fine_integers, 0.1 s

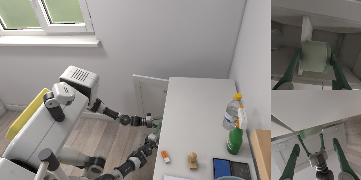R 570 409 497, 23 91 -34, -14 -31 -94, 124. L 620 504 486, 100 6 0, 0 -1 100, 107. Camera 729 -461 1644, -24 73 -64, 97 23 -11
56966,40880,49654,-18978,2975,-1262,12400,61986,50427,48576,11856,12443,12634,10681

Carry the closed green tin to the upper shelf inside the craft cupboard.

56998,40893,49662,-18992,2972,-1257,12400,63478,50551,48259,11659,12940,13061,8700
